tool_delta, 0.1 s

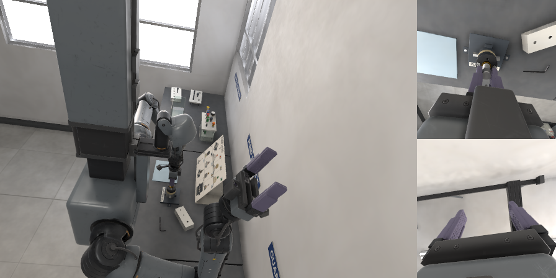R 200 368 390, 38 -92 1, 2 2 100, 94. L -9 1261 1116, 0 100 0, 1 0 -100, 20. Base. Camera 1398, 11 62 78, 99 -17 0

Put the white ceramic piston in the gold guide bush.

R500500500 L500500501500500500511 B500500500
